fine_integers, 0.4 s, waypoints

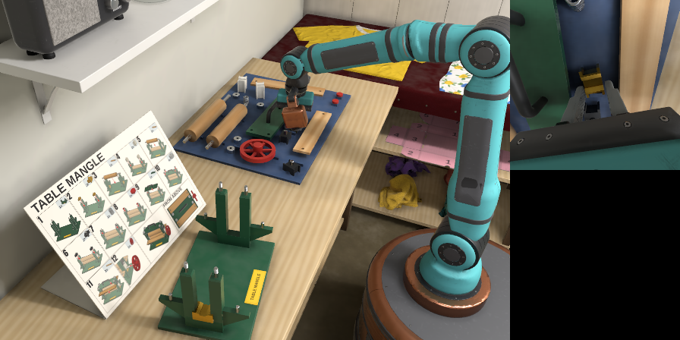R 632 -170 36, 0 0 -100, -99 -11 0, 34. Base. Camera 299 1205 934, 25 -75 -61, -94 -33 1
63181,-17036,3551,23425,-20915,29,3403,0,0,0

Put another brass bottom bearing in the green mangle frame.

63260,-16990,4946,23452,-20887,17,1713,-6,-14,1
